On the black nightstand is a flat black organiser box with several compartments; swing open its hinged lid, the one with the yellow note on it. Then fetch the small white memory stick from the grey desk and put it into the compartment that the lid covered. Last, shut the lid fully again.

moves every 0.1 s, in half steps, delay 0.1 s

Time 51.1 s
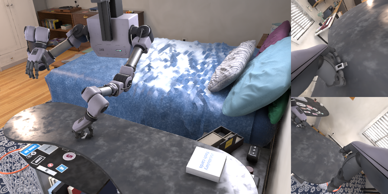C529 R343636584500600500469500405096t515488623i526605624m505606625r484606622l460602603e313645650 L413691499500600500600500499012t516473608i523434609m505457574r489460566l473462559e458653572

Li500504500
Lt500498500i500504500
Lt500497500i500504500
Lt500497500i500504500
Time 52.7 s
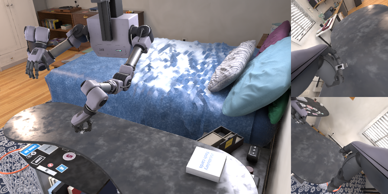C529 R343636584500600500469500405096t515488623i526605624m505606625r484606622l460602603e313645650 L413681499500600500600500499004t515468608i522442609m505456567r489460559l473462554e458651571

L500500500
hold
Lm500499498r500499499l500499498 B500501501
B502507510
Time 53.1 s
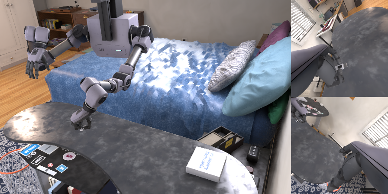C529 R343636584500600500469500405096t515488623i526605624m505606625r484606622l460602603e313645650 L413679499500600500600500499004t515468608i522442609m505456564r488459557l473461552e457650571

B505517526
B508528544
B510537559
B511540564
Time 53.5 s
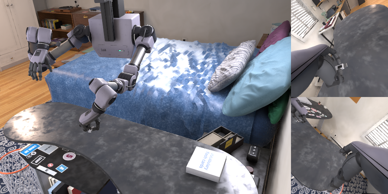C529 R353636574500600500476500403096t515488623i526605624m505606625r484606622l460602603e320645638 L429680494500600500600500506004t515468608i522442609m505455563r488458556l472460551e469650568

B511540564
B510536557
B508528544
B505517527
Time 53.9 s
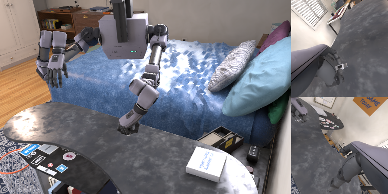C529 R386636550500600500494500400096t515488623i526605624m505606625r484606622l460602603e341645607 L475679485500600500597500524004t515468608i522442609m505455563r488458556l472460551e500650565

hold
hold
hold
hold
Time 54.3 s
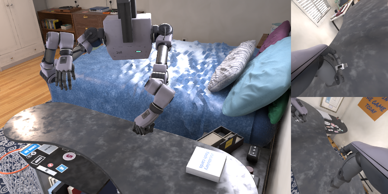C529 R395636545500600500498500400096t515488623i526605624m505606625r484606622l460602603e347645599 L487679485500600500596500529004t515468608i522442609m505455563r488458556l472460551e508650566

hold
hold
hold
L527496509
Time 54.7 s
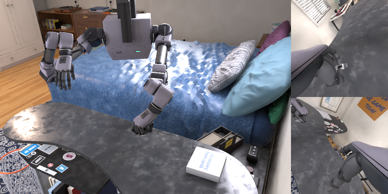C529 R395636545500600500498500400096t515488623i526605624m505606625r484606622l460602603e347645600 L487679485500600500596500529004t515468608i522442609m505455563r488458556l472460551e508650566

L558494518498498500500
L583494527498496498500
L592492530498494498500
L598490531496494498500
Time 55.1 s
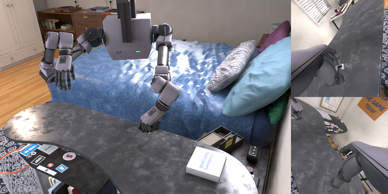C529 R395636545500600500498500400096t515488623i526605624m505606625r484606622l460602603e347645600 L497678488501600499595499530004t515468608i522442609m505455563r488458556l472460551e514655568

L604490533496492496500
L604490535496492496500
L602492535496490496500
L603496537494490497500
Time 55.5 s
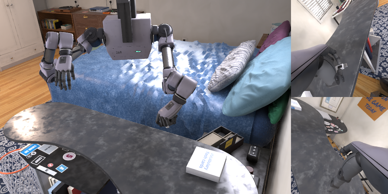C529 R395636545500600500498500400096t515488623i526605624m505606625r484606622l460602603e347645600 L515676494503600496594499535004t515468608i522442609m505455563r488458556l472460551e529662573

L601502539494490497500
L599510543494490497500
L598516546494488497500
L592524548494488497500
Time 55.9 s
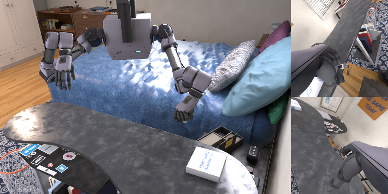C529 R395636545500600500498500400096t515488623i526605624m505606625r484606622l460602603e347645600 L539676503506599491591498542004t515468608i522442609m505455563r488458556l472460551e550667584

L590532552492488497500
L585544555492488499500
L579550558494490497500
L571558557494490497500
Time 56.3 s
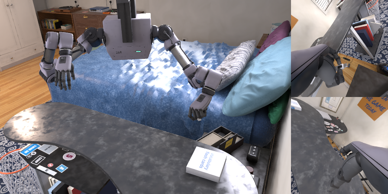C529 R395636545501600500498500400096t515488623i526605624m505606625r484606622l460602603e347645600 L556681512509599486587499549004t515468608i522442609m505455563r488458556l472460551e572667603

L567564559492490497500
L561568562494490499500
L561572562494492499500
L558572556494492499500
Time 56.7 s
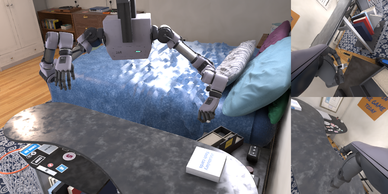C529 R395636545501600500498500400096t515488623i526605624m505606625r484606622l460602603e347645600 L572696525513598482583499556004t515468608i522442609m505455563r488458556l472460551e590658625

L558574552496494498500
L555570540496496498500
L555570528
L548564515
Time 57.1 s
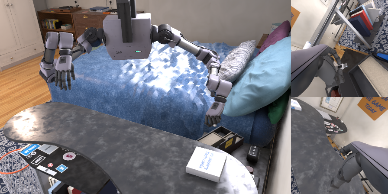C529 R395636545500600500498500400096t515488623i526605624m505606625r484606622l460602603e347645600 L584711536515597479580500560004t515468608i522442609m505455563r488458556l472460551e598648638

L539554504
L522532500
hold
hold
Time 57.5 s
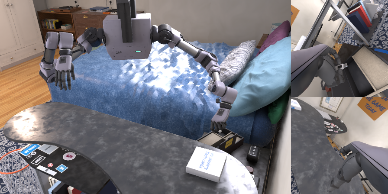C529 R395636545500600500498500400096t515488623i526605624m505606625r484606622l460602603e347645600 L592722538515597479580501560004t515468608i522442609m505455563r488458556l472460551e595653637

hold
L502522498498498498500
L504544496496498496500
L502562496493500493500
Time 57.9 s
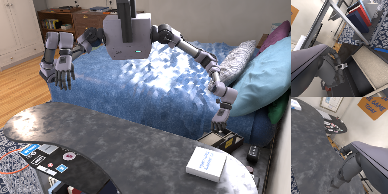C529 R395636545500600500498500400096t515488623i526605624m505606625r484606622l460602603e347645600 L593722538515597479580500560004t515468608i522442609m505455563r488458556l472460551e594654637

L503568494491500491500
L505574493491500491500
L503572494493500495500
L504566496496500496500
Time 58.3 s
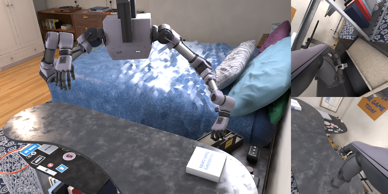C529 R395636545500600500498500400096t515488623i526605624m505606625r484606622l460602603e347645600 L594737536520594473580500560004t515468608i522442609m505455563r488458556l472460551e585665635

L504558496t502496499i500506497r500499499l500499500
L502550498
L500542498
L500532498
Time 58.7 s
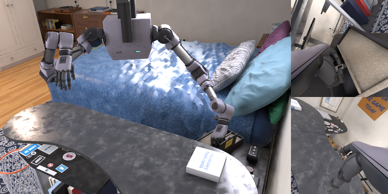C529 R395636545500600500498500400096t515488623i526605624m505606625r484606622l460602603e347645600 L594749535522593471580500560004t516468608i522442609m505455563r488457556l472460551e578671630

L502522498
L502512500
hold
hold
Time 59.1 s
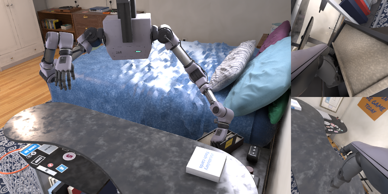C529 R395636545500600500498500400096t515488623i526605624m505606625r484606622l460602603e347645600 L594755535522593471580500560005t516469608i522443609m505455563r488457555l472459551e575673627

Lt501496499i500504498
L500502500t500499499i500501499
Lt500501500i500499500
hold
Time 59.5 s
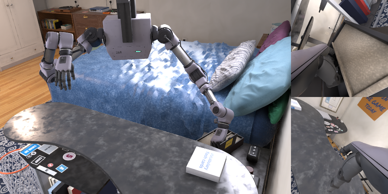C529 R395636545500600500498500400096t515488623i526605624m505606625r484606622l460602603e347645600 L595755535522593472580500560005t517469609i522442609m505455563r488457555l472459551e575673627

Lt500501500i500499500
Lt500501500i500499500
Lt500503500i500497500
Lt500506500i501492500m500501503r500501503l500501502
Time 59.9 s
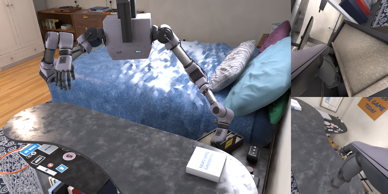C529 R395636545500600500498500400096t515488623i526605624m505606625r484606622l460602603e347645600 L595755535522593472580500560007t516470609i522441609m505455563r488457555l472459551e575673627

Lm500501507r500503506l501502505
Lt499502500m500502507r500502507l501503505
Li500498500m500500506r500502506l501502506
Lm500500505r500501505
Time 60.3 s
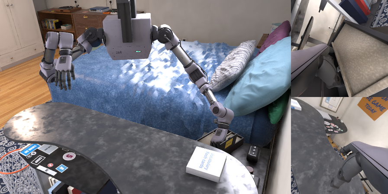C529 R395636545500600500498500400096t515488623i526605624m505606625r484606622l460602603e347645600 L594755535522593472580500560015t516476609i523433609m505457569r489459561l473462555e575673627

L500498500m500499504l500500503
L500496500r500500502
L500490500
L500474500
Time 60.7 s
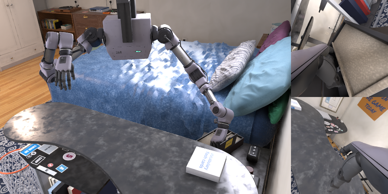C529 R395636545500600500498500400096t515488623i526605624m505606625r484606622l460602603e347645600 L594754535522593472580500560015t515475609i523433609m505456574r489460566l473463559e575673627

L500454502
L498434502
L498420502504498504500
L502416498513492511500
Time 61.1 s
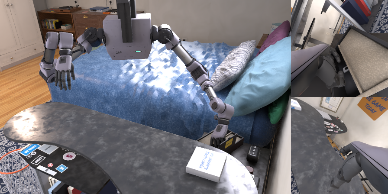C529 R395636545500600500498500400096t515488623i526605624m505606625r484606622l460602603e347645600 L594746535522593472580500560015t515475609i523433609m505456574r489460566l473462559e580670632

L505420491520488518500
L509428487524486521500
L510438485524486521500
L514448480524486521500
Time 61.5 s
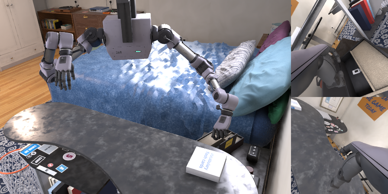C529 R395636545500600500498500400096t515488623i526605624m505606625r484606622l460602603e347645600 L595729534514598485575500566015t515475609i523433609m505456574r489460566l473462559e588662631

L519452474526486521500
L528456465526486521500
L532470458524486519500
L530496460520490516500
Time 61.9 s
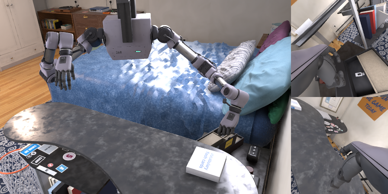C529 R395636545500600500498500400096t515488623i526605624m505606625r484606622l460602603e347645600 L598720531501600502569498573015t515475609i523433609m505456574r489460566l473462559e588659618

L524520465515492512500
L512532479509496505500
L503530492
L500520502
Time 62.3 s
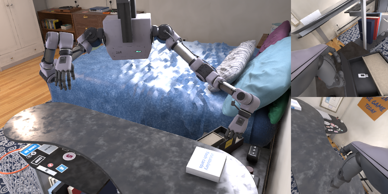C529 R395636545500600500498500400096t515488623i526605624m505606625r484606622l460602603e347645600 L603720524488598514564496577015t515475609i523433609m505456574r489460566l473462559e580655597

hold
hold
hold
Lt500497500i500503500
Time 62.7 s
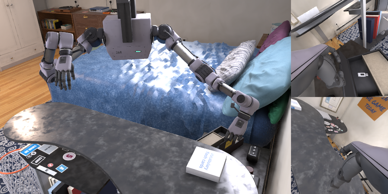C529 R395636545500600500498500400096t515488623i526605624m505606625r484606622l460602603e347645600 L603723524489598515564495577015t515475609i523433609m505456574r489460566l473462559e579656596

Lt500495500i499505500
hold
Li499505500
Li499505500
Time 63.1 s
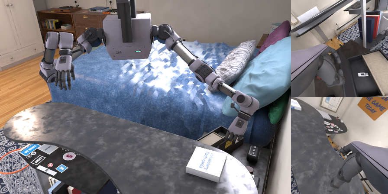C529 R395636545500600500498500400096t515488623i526605624m505606625r484606622l460602603e347645600 L603723523490598515564495577009t515470609i522437609m505456574r489460566l473462559e579656596

Lt500498500i500499500
Lt500501499i500501499
Lt501499498i500503498m500500498r500500498l500500499
L500500502498500500500m500500497r500500497l500500497
L497500506496500498500i499504499m500500497
L492500517493500495500t500498500m500500497r500500497
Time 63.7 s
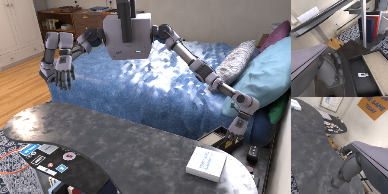C529 R395636545500600500498500400096t515488623i526605624m505606625r484606622l460602603e347645600 L603723523490598514564496577008t516470607i522439609m505456572r489460564l473462558e579656596

L485500526491500491500i500504499m500500497l500499498
L479504532487500489500m500500497r500499497
L474508537483500490500t500498500m500500497l500499498
L470516541481500488500r500499498
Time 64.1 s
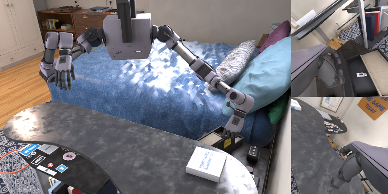C529 R395636545500600500498500400096t515488623i526605624m505606625r484606622l460602603e347645600 L600723527496600508563497577007t516470608i522439610m505456569r489460561l473462555e584660611

L467524546480500486500
L469532546480500486500
L470538541478500486500t500497499
L476542535478500484500
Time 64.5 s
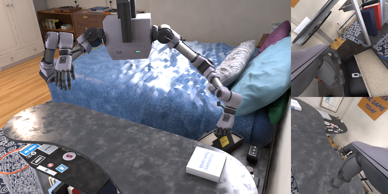C529 R395636545500600500498500400096t515488623i526605624m505606625r484606622l460602603e347645600 L594727535505600494563501577007t516470608i522440609m505456567r488459559l473461554e589660631

L479544528480500486500
L483542524480500486500i500504499
L488540517483500488500i500503499
L491536513487500489500t501497499i500504499
